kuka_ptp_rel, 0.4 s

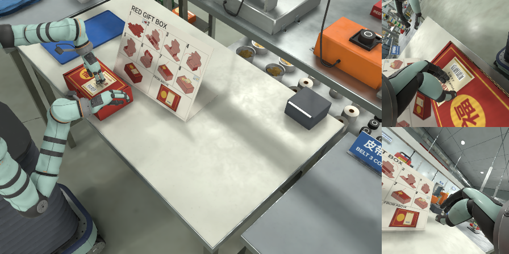R joints 4 14 -22 132 -30 -75 88, 471 -232 968, 77 -13 -63, 51 -47 72, 16, tips 13 25 105, 18 54 105, 3 53 105. L joints 61 22 -43 85 95 -100 2, 491 -3 895, 2 21 -98, -7 98 20, 29, tips 13 -18 104, 17 -59 105, 4 -61 105. Torso joints 255. Base. Camera 72 -1008 1870, 42 46 -78, 73 -68 -1

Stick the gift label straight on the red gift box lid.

R: PTP_REL {A1 -0.01, A2 -0.01, A3 -0.01, A4 -0.16, A5 -0.12, A6 0.13, A7 0.11}
L: PTP_REL {A1 -2.04, A2 2.35, A3 -1.84, A4 8.92, A5 0.00, A6 -0.99, A7 6.62}
L: GRIP(30.7)
